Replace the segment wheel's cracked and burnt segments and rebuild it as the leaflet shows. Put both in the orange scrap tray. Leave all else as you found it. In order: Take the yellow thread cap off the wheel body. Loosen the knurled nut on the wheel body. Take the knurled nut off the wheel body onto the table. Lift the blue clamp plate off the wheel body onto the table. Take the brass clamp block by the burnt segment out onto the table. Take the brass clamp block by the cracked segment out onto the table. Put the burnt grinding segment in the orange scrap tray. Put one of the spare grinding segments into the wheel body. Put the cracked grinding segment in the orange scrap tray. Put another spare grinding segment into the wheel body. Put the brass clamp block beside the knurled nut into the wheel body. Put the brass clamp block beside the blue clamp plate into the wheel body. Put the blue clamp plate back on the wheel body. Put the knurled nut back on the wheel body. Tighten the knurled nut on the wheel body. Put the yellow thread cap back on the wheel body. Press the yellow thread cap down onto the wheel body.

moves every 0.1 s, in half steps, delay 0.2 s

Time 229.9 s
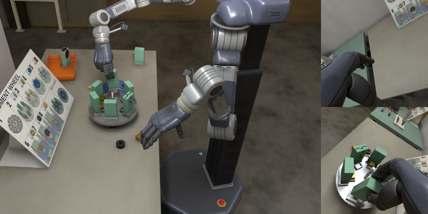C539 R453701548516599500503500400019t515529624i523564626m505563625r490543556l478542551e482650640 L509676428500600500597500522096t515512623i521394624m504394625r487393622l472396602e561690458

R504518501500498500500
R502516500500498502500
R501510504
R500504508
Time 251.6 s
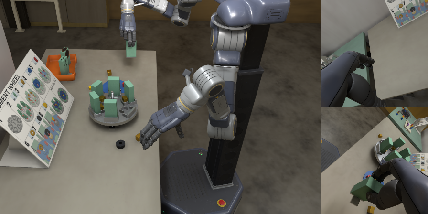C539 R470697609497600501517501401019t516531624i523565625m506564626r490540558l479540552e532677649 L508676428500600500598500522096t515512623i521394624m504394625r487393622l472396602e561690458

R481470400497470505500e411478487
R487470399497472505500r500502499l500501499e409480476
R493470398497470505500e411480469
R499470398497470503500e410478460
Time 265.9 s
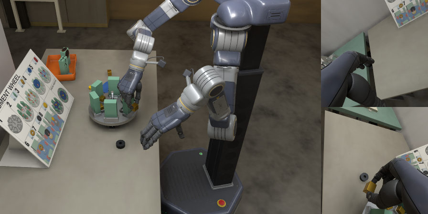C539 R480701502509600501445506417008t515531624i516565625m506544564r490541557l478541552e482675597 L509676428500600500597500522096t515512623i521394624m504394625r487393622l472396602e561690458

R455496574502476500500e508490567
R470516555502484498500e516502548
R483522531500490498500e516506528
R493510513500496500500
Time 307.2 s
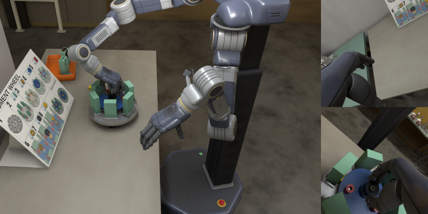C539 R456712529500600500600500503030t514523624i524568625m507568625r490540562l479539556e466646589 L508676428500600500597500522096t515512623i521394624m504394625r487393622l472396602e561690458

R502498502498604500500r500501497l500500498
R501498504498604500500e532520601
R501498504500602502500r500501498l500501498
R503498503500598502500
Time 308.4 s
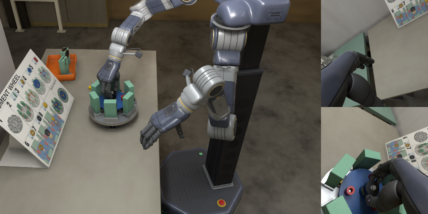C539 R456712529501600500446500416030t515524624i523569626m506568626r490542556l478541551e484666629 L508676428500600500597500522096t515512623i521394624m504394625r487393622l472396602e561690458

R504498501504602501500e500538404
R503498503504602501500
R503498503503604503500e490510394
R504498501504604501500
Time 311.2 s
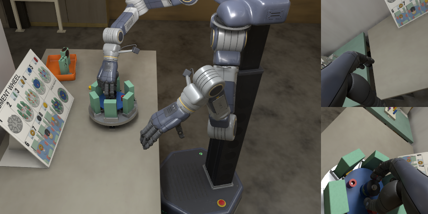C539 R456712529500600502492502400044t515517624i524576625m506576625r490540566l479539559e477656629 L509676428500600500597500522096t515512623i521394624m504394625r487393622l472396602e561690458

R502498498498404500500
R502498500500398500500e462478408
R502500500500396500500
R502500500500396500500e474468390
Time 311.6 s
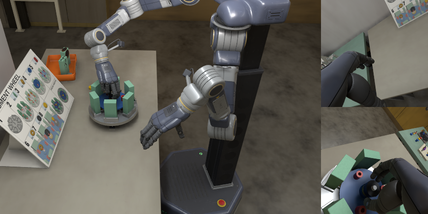C539 R456712529500600501557501418044t515517624i524576625m506576625r490540566l479539559e472655617 L509676428500600500597500522096t515512623i521394624m504394625r487393622l472396602e561690458

R502500500500396500500
R502498502500396502500
R502500502502396502500e501468400
R501500504502398502500
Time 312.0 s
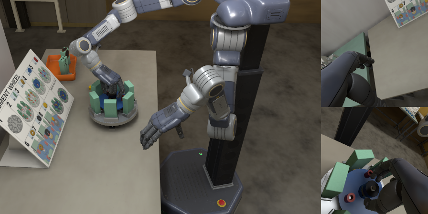C539 R456712529500600500599500484044t515517624i524576625m506576625r490540566l479539559e466648594 L509676428500600500597500522096t515512623i521394624m504394625r487393622l472396602e561690459

R501498504502424500500
R502498502502466500500
hold
R499500504
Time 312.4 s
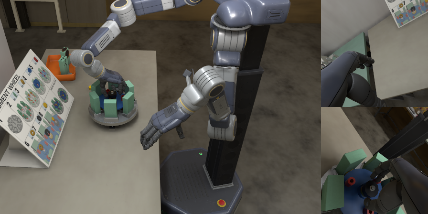C539 R456712529500600500585500553044t515517624i524576625m506576625r490540566l479539559e467643577 L509676428500600500597500522096t515512623i521394624m504394625r487393622l472396602e561690458

Rt500501500m500499500
Rt500505500i500496500m500495500
R502500502500502502500
R502500502500504502500t500505500i500496501m500495500
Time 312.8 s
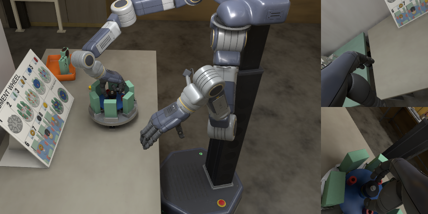C539 R456712529500600500583500555044t515517624i524576625m506576625r490540566l479539559e467643576 L509676428500600500597500522096t515512623i521394624m504394625r487393622l472396602e561690458

R503500503500504500500t500504500i500496501m500495500
R503498503498508500500t500504500i500496500m500495500
R502498502498514500500t500499500i500494500m500499500
R501500504500528500500t500502499i500498499m500499499e497502514
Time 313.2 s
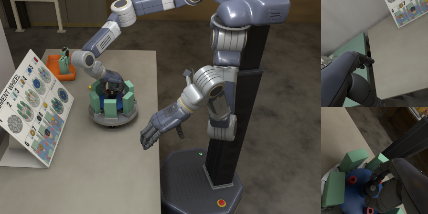C539 R456712529499600501585500553034t515522624i524571626m506570625r490540566l479539559e467643577 L509676428500600500597500522096t515512623i521394624m504394625r487393622l472396602e561690458

R501500504500548500500t501511498i499495499m500495498r500500499l500500499
R502500502500570500500t502519496i499492498m500492497r500500497l500500497
R502498502500590500500t502516497i499493499e496522577
R502498502500600500500t502516496i499492498r500500497l501500497
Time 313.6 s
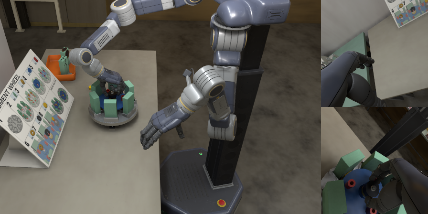C539 R456712529499600500594500533032t515522624i524569625m506569625r490540566l479539559e466644581 L509676428500600500597500522096t515512623i521394624m504394625r487393622l472396602e561690458

R502498502498602500500t502518496i498491498m499491498r500500497e511530603
R502498502498602500500t503520495i498490497m499490497l501501498
R502498502500602500500t503522494i498489497m500489496r500500497l500500498e527526602
R502498502500604500500l500500498
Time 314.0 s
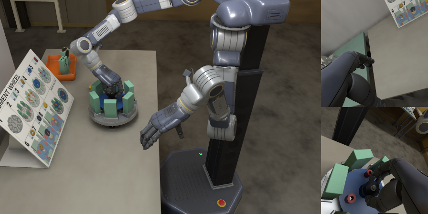C539 R456712529500600501592500461030t515523624i524568626m506569625r490540562l479539556e467650601 L508676428500600500598500522096t515512623i521394624m504394625r487393622l472396602e561690458

R502498502500604502500r500501497l500500498e536514588
R502498502500598502500l500501498
R503500505500590500500e530514549
R503500503500586500500e543550528
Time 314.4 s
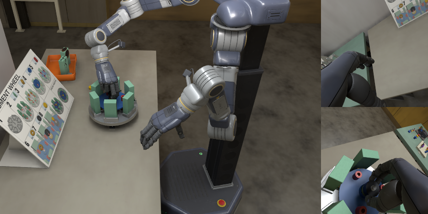C539 R456712529500600501537501407030t515523624i524568625m506568625r490540559l479540553e474655622 L509676428500600500597500522096t515512623i521394624m504394625r487393622l472396602e561690458

R503498503500584500500t504521494r500501499l500501499e547566510
R503498503500586502500
R503498503502592502500
R504498501502598500500r499501499
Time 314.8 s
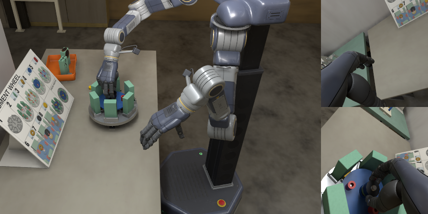C539 R456712529501600500471500404030t514524624i524568625m506569625r490541557l478541552e482664629 L508676428500600500597500522096t515512623i521394624m504394625r487393622l472396602e561690458

R504498501502602500500
R504498501502604500500e509542412
R502498500504604501500
R502498502504602501500e490514396
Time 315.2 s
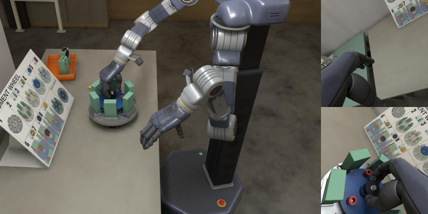C539 R456712529501600499414501449030t515524624i524569625m506569625r490542556l478541551e489677620 L508676428500600500597500522096t515512623i521394624m504394625r487393622l472396602e561690458

R503498503503602503500
R503498503504600501500e489496397
R504496501502568500500
R504496501502526500500
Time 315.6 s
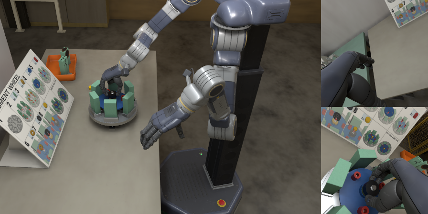C539 R456712529500600499403501525030t515524624i524569625m506568625r490542556l478541551e489682598 L509676428500600500597500522096t515512623i521394624m504394625r487393622l472396602e561690458

hold
R503496503502500500500
Rt503518495i498490497m499491497r500501500
R504498501502498500500t501508499i499496499m500496499
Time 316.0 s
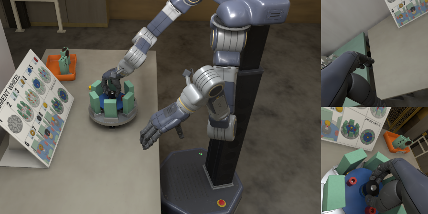C539 R456712529500600499415501553030t516524624i524569625m506569625r490542556l478541551e488681590 L508676428500600500597500522096t515512623i521394624m504394625r487393622l472396602e561690458

R502498502500496500500t500499500i500501500m500501500r500499500
R502498502500494500500t499498500i500501500m501502500r500499500
R503498503500492500500t499497500i500503500m500503500
R502498502500472500500t500496500i500503500m500504500
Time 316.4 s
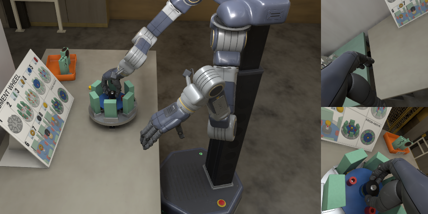C539 R456712529500600500415500552032t516523624i524570626m506569625r490542556l478541551e488681590 L509676428500600500597500522096t515512623i521394624m504394625r487393622l472396602e561690458

R500500502500448500500t500495500i500506500m500505500r500500503l500500502
R502500502500424500500t500497500i500504500r500499504l500499503e502500574
R503500503500406500500r500499507l501498506
R501498504498400500500e507486600
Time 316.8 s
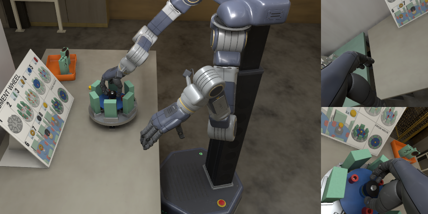C539 R456712529500600500405500532041t515519624i524574626m506574625r490542557l478541551e489682596 L509676428500600500597500522096t515512623i521394624m504394625r487393622l472396602e561690458

R502498502498398500500r500500504l500500503
R502498502500396500500r500500502l500500502e493458589
R502500502500396500500r500500502l500500502
R500500502498402498500
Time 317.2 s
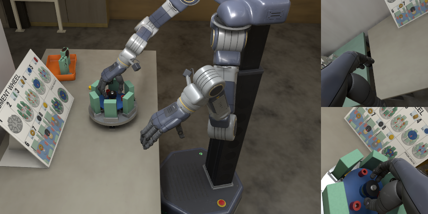C539 R456712529500600500409500458044t515517624i524577626m506576625r490541564l479539557e490679616 L509676428500600500597500522096t515512623i521394624m504394625r487393622l472396602e561690458

R500498502498410498500
R500498502498416500500
R500498502498418500500
R500496502498416498500
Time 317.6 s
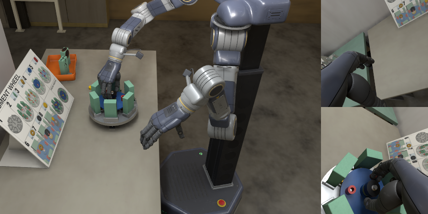C539 R457713529500600502462502407044t515517624i524577626m506576625r490541566l478539559e483665629 L509676428500600500597500522096t515512623i521394624m504394625r487393622l472396602e561690458

R500496500498410498500
R500498498498404500500
R500498500498400500500
R502498500500398500500e458468409
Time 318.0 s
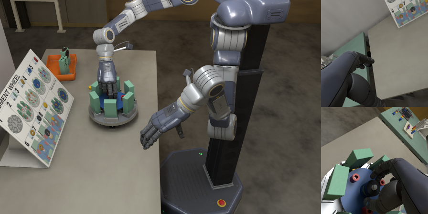C539 R456712529500600501527501404044t515517624i524577626m506576625r490541566l478539559e476659624 L509676428500600500597500522096t515512623i521394624m504394625r487393622l472396602e561690458

R502498500500396500500
R502498500500396500500
R502498500500396500500e484462392
R502500502500396502500
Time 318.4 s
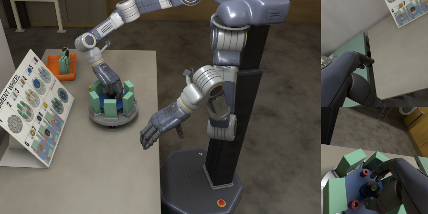C539 R456712529500600501587500451044t515517624i524577626m506576625r490541566l478539559e468653604 L508676428500600500597500522096t515512623i521394624m504394625r487393622l472396602e561690458

R502500502500398502500
R502500502502400500500e509470418
R502498502502432500500
R502498502502474502500
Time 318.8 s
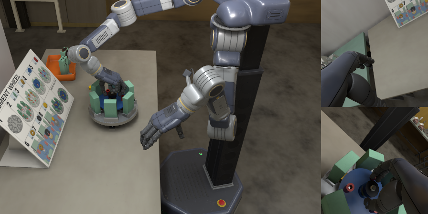C539 R456712529500600499596500527044t515517624i524577626m506576625r490541566l478539559e467647583 L509676428500600500597500522096t515512623i521394624m504394625r487393622l472396602e561690458

hold
hold
hold
hold
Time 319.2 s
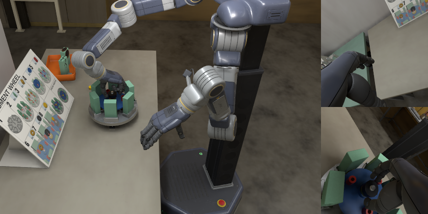C539 R456712529500600500583500555044t515517624i524577626m506576625r490541566l478539559e467644576 L509676428500600500597500522096t515512623i521394624m504394625r487393622l472396602e561690458

R502500502t500505500i499494500m500495500
R502500502498502500500
R501500504498504500500t500505500i500494500m500495500
R501498504500506500500t500504500i500494500m500495500
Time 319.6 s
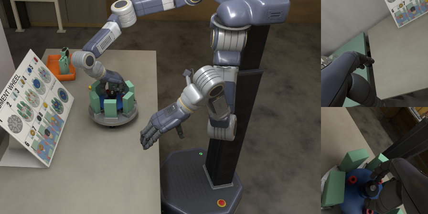C539 R456712529499600501583500555042t515518624i524575626m506575625r490541566l478539559e467644576 L509676428500600500597500522096t515512623i521394624m504394625r487393622l472396602e561690458

R502498502500510500500t500499500i500494500m500495500
R502500502500518500500t500501500i500498500m500499500
R502500502500536500500t501509498i499495498m500497498r500500499
R502500502500558500500t502518496i499492497m500493497r500500497l501500498
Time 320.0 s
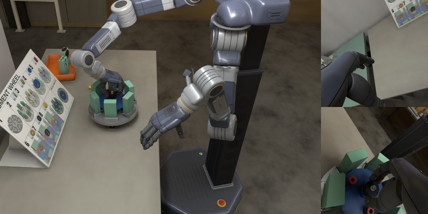C539 R456712529500600500586500551033t515521625i524569626m506570626r490541566l478539559e467644577 L509676428500600500597500522096t515512623i521394624m504394625r487393622l472396602e561690458

R502500502500580500500t503523494i498489497m499490496e495518562
R502498502500594500500r500500497l501500497
R503498503498600502500i498488497m500490497r500500497e505530599
R503498503498602502500m500490497l501500498
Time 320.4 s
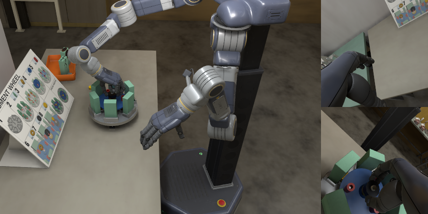C539 R456712529500600501599500510030t515523624i524568625m506569625r490541563l479539558e466647586 L508676428500600500597500522096t515512623i521394624m504394625r487393622l472396602e561690458

R502498502500602500500r500500497l500500498e525534602
R502498502500602500500
R502498502500602500500r500501497l500500498e538526590
R502498502498602500500
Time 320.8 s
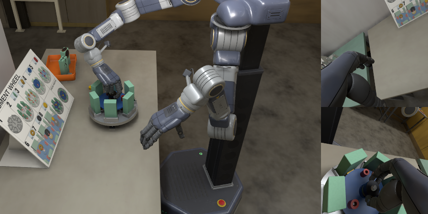C539 R456712529500600501578501437030t515524624i524568625m506568625r490540560l479540555e469654609 L509676428500600500597500522096t515512623i521394624m504394625r487393622l472396602e561690458

R502498502500596500500r500501498l500501498
R503498503500588500500e539530539
R503498503500586500500
R503498503502586500500r499501499l500501499e534540505
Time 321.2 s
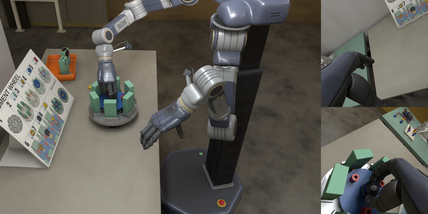C539 R456712529501600501512501401030t514524624i524568625m506569625r490541557l479540553e478660626 L509676428500600500597500522096t515512623i521394624m504394625r487393622l472396602e561690458

R503498503502586500500
R502498502502594502500
R502498502502600502500
R502498502502604500500e514550423
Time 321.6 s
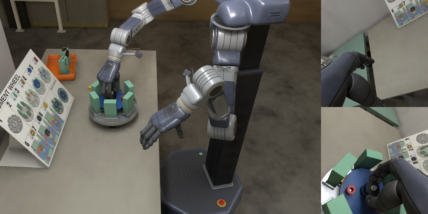C539 R456713529501600500449501414030t514524624i524568625m506569625r490542556l478541551e486669628 L508676428500600500597500522096t515512623i521394624m504394625r487393622l472396602e561690458

R502498502502604500500
R503498503504604501500e493522400
R503498503504604501500
R503498503504604501500e486498395
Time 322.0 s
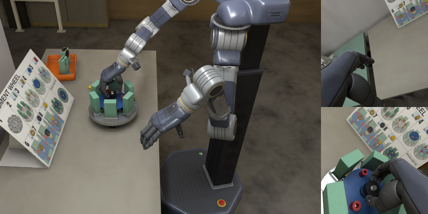C539 R456713529501600498403501474030t514524624i524568625m506569625r490542556l478541551e491681613 L509676428500600500597500522096t515512623i521394624m504394625r487393622l472396602e561690458

R503498503504590501500
R503496503504550501500
hold
hold
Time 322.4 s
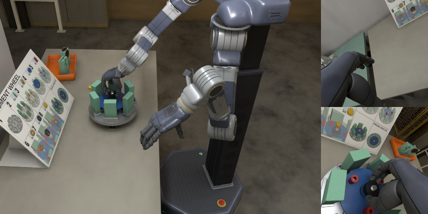C539 R456713529500600499412501548030t514524624i524568625m506569625r490542556l478541551e489682592 L509676428500600500597500522096t515512623i521394624m504394625r487393622l472396602e561690458

hold
hold
R503498503t503519495i498489497m500491497r500501499
R503498503500496500500t501509498i499495499m500496499r500501500
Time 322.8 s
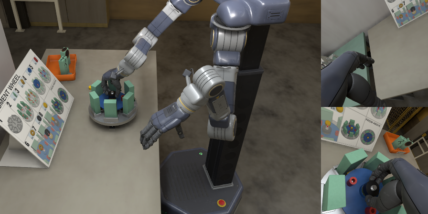C539 R456713529500600500415500553030t515524624i524568625m506569625r490542556l478541551e489681590 L509676428500600500597500522096t515512623i521394624m504394625r487393622l472396602e561690458

R503498503500494500500t500499500i500501500m500501500r500499500
R503498503500488500500t500498500i500502500m500502500r500499500
R503498503500468500500t500497500i500502500m500503500
R502500502498444500500t500496500i500503500m500503500e501502553
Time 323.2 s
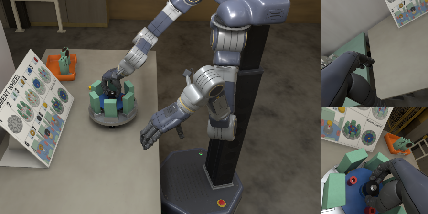C539 R456712529500600500413500550033t515522624i524570626m506570626r490542556l478541551e489682590 L509676428500600500597500522096t515512623i521394624m504394625r487393622l472396602e561690458

R500500502498420498500t500495500i500506500m500506500r500500503l500499501
R500498502500404500500t500497500i500505500r500499503l501498505e509496592
R502498502500398500500i499502500m500502500r500499507l500499504
R503498503500396500500e502474595
